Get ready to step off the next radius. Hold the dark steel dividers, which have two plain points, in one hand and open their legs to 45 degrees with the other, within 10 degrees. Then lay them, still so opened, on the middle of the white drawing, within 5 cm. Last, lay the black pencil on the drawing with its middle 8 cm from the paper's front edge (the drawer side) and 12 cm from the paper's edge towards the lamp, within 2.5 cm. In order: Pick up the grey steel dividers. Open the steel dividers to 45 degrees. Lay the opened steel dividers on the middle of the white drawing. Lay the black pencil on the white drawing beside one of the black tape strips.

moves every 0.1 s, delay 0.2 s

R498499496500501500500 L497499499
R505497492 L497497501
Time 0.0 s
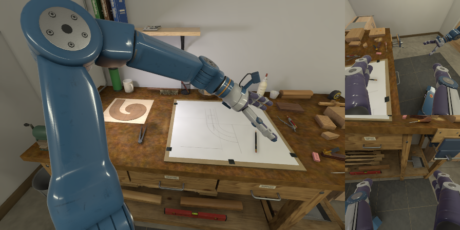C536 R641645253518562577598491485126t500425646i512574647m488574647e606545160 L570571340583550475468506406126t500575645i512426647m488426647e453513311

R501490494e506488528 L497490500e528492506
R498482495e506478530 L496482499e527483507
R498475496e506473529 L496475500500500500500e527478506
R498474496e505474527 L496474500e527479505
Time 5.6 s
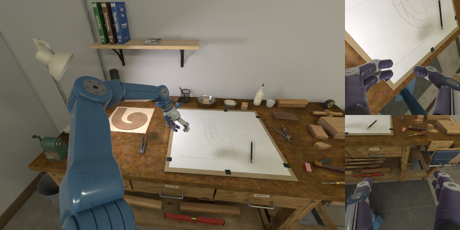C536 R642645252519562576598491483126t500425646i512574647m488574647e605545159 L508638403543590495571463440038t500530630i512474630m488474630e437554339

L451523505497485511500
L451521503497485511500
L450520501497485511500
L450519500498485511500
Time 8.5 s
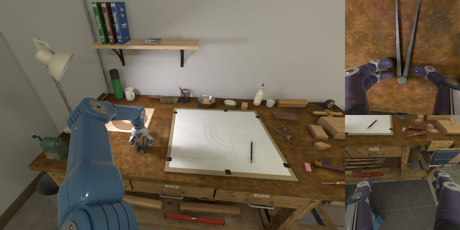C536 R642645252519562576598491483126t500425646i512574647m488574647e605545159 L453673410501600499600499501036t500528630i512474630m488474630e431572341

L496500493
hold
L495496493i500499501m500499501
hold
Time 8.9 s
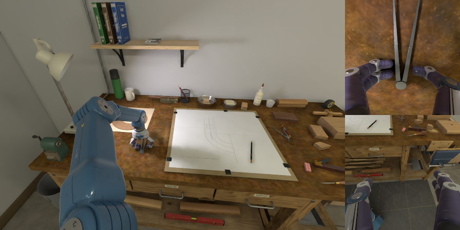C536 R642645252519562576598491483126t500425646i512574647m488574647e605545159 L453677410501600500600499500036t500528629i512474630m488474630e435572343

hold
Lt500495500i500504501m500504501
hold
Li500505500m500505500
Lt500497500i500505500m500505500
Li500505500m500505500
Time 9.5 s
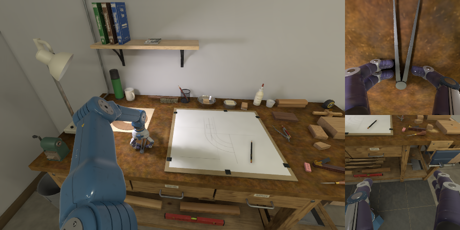C536 R642645252519562576598491483126t500425646i512574647m488574647e605545159 L453677410500600500600500500031t500524629i512476630m488476630e435571343

Li500501501m500504501
Lt500497501i500498501m500504501
Lt500501500i500500501m500500501
Lt500499499i500502500m500501500
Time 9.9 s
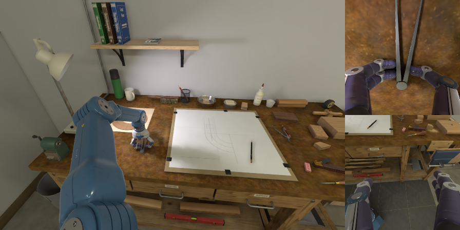C536 R642645252519562576598491483126t500425646i512574647m488574647e605545159 L453677410501600500600499500023t500522629i512481630m488482630e435572343

Li500503499m500501499
Lt500497499i500504499m500502499
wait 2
R496495503499499497500t500511500i500488500m500488500 L495493493t500497499
R494491511499496495500t500512500 L495491492
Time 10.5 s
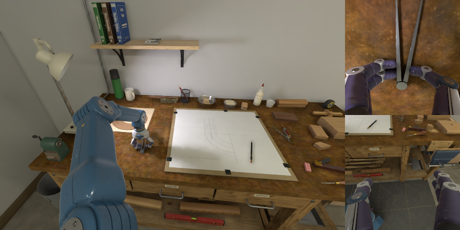C536 R642645252519562576598491483126t500425646i512574647m488574647e605545159 L453677410501600500600499500022t500521629i512482630m488482630e435572343

R491487521498494493500t500511499i500490499m500490499 L494488493
R488484528498492492500t500507499i500490499m500490499 L494485493
R486483533498490490500t500506500i500489500m500489500 L495484493
R486483534498489489500t500506500i500488500m500488500 L495482492499500500500
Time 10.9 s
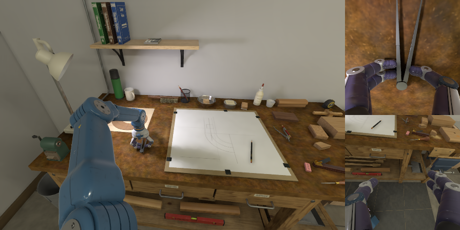C536 R640641260518562576598483491105t500438646i512560647m488560647e604539168 L453675410501600500600499500022t500521629i512482630m488482630e433572342

R486483534497489489500t500506500i500488498m500488498 L500479492499501499500
R486484535497489489500t500507500i500488494m500488494 L508475492498503497500
R487486533498489489500t500508500i500487488m500487488 L518470491496505494500
R487487533499488489500t500509499i500487486m500487486 L529466489495508491500
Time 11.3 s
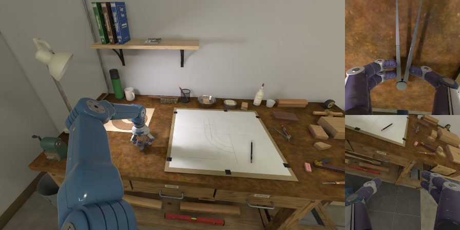C536 R634634276515563576594467509082t500446646i512545645m488545645e597528192 L455670410502600499600498499022t500521629i512482630m488482630e430571340

R488487532499488489500t500509495i500489490m500489490 L536466486496510489500
R488487531499488489500t500509492i500490496m500490496 L540468483496510487500
R488487530500488489500t500510488i500490499m500490499 L541472481495510485500
R489488528500488490500t500512489i500495500m500495500 L540476479496511485500
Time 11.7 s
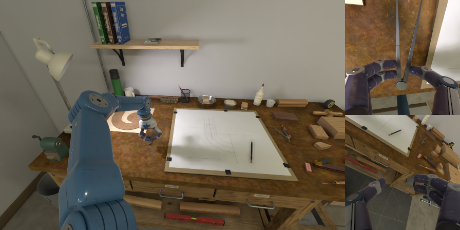C536 R629628291512564576584453526055t500457643i512529631m488529631e585523211 L471658409515598492598484486022t500521629i512482630m488482630e433566341

R489489528500488490500t500510492i500495500m500495500 L541479478497510485500
R490489526501488490500t500507496i500496500m500496500 L542480477497509485500
R490488525501487491500t500505499 L542482475497508485500
R491488524501487491500t500505500 L541484475497507485500
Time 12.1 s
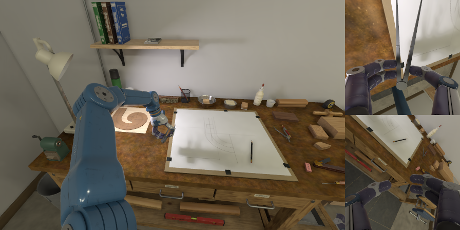C536 R625624304508563577570441541033t500471630i512521631m488521631e576523222 L493649403534592483588462472022t500521629i512482630m488482630e439560342

R490488523502487490500t500504500 L542485474498507485500
R490489522502487491500t500507498i500496498m500496498 L543485474499506487500
R491489520502487491500t500501500i500499500m500499500 L542486474499505489500
R492490518503487491500t500505498i500496498m500496498 L542488474499504490500
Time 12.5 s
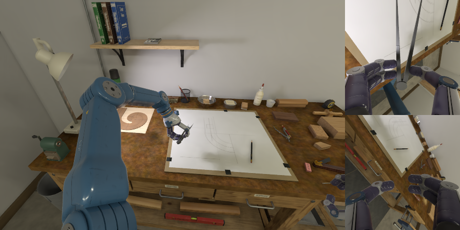C536 R622619315502561579551431551025t500476629i512518631m488518631e571525228 L514643394551583476574444463022t500521629i512482630m488482630e445556342

R492490517503487491500t500502501i500501501m500501501 L543488474499503492500
R492489517503487491500t500503500i500499500m500499500 L544488475500503495500
R493490515504487491500t500500501i500502501m500502501 L544488476501504497500
R493491513504487492500 L545486477502504499500
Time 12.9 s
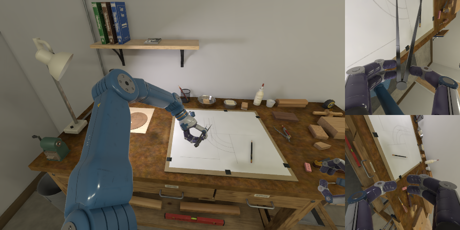C536 R620614324494559581530424557018t500481629i512516630m488516630e570528232 L535638384559576471564435459022t500521629i512482630m488482630e455550342

R494491512504487492500 L545485477503505501500
R493491511504487491500 L546484475504506501500
R494492510505487491500 L546483474505507502500
R494492509505487491500 L544483474505508502500
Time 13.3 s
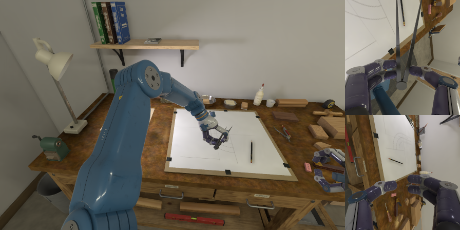C536 R618611331486555582508418557019t500481629i512517630m488517630e572531234 L557632375556577469560437451022t500521629i512482630m488482630e474542339

R494493508505487491500 L543482472505509502500
R495494507505488491500 L542481469505509502500
R495495506505488492500 L540482467505509502500
R494495506506488492500 L539482465504510501500
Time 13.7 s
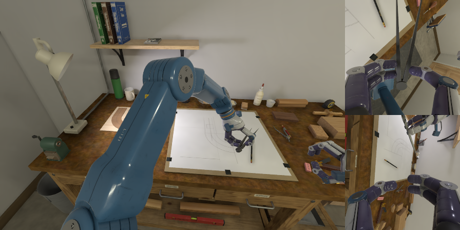C536 R616608336478552582486415551020t500481629i512517630m488517630e574534235 L577625364549581468555443439022t500521629i512482630m488482630e494536329

R494497505506489492500 L535483464504510501500
R494499505505490493500 L530485465504510501500
R492500506504492495500 L523487470503508501500
R492501505503495497500 L514491479501505500500
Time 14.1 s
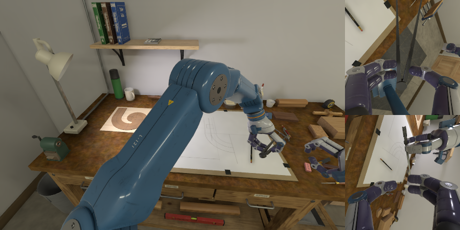C536 R615607339470549582468414540020t500481629i512517630m488517630e577539237 L594618350541585467547450427022t500521629i512482630m488482630e509533317

R493500503 L505494489
R494500500501499500500 L499497496500501499500
hold
R495498498
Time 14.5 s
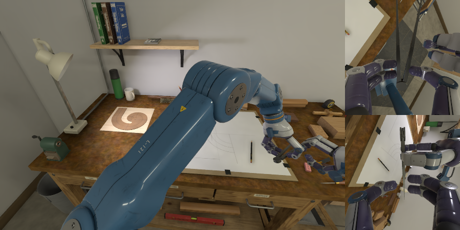C536 R614608342467548581462414535020t500481629i512517630m488517630e579543238 L600615343538586467542452423022t500521629i512482630m488482630e515533311

hold
hold
R495498497 L497500499
R495497497
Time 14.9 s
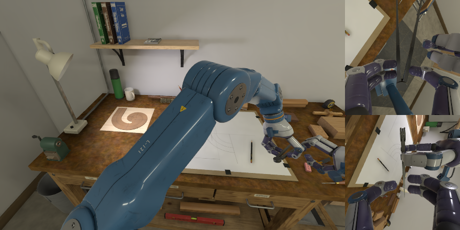C536 R614608342466548581462414535020t500481629i512517630m488517630e579543238 L600615343538586467542452423022t500521629i512482630m488482630e515533311

hold
hold
R495499497 Li500504499m500503500
hold
R494501502501500500500 L497499498
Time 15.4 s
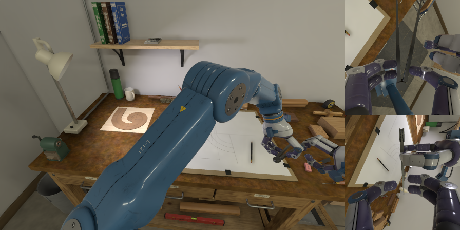C536 R614607342466548581462414535020t500481629i512517630m488517630e579542238 L600615343538586467541452423022t500521629i512482630m488482630e516534311

R491505509501501500500
R488508514502502501500
R488509514502502501500
R489507510502501501500
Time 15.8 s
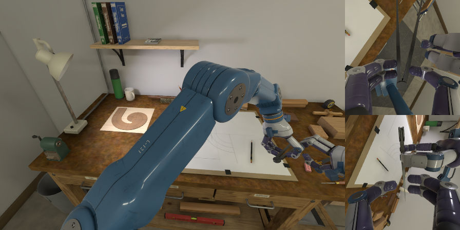C536 R614608343467547582462414534020t500481629i512517630m488517630e578544240 L600615343538586467542452423021t500521629i512482631m488483631e515534311

R492502503
hold
hold
hold
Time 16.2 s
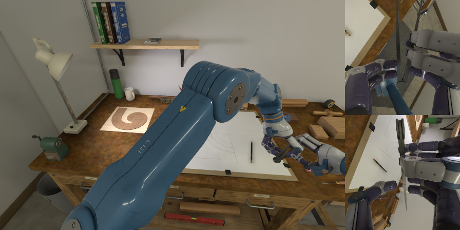C536 R611612349468545583464413533020t500481629i512517630m488517630e577548242 L600615343538586467542452423021t500521629i512482631m488483631e515534311

Rt500505500i500495500m500495500
R495500496
Rt500505500i500495500m500495500
Rt500503500i500495500m500495500
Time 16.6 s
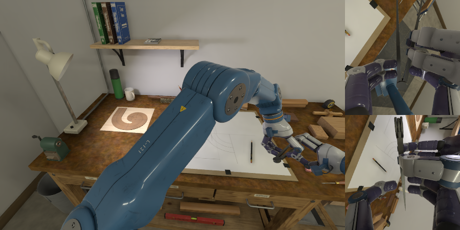C536 R611611350469545584464413533018t500482629i512517630m488517630e577548242 L600615343538586467541452423021t500521629i512482631m488483631e516534311

Rt500503500i500495500m500495500
Rt500503500i500495500m500495500
Rt500504500i500498500m500495500
Rt500499500m500499500
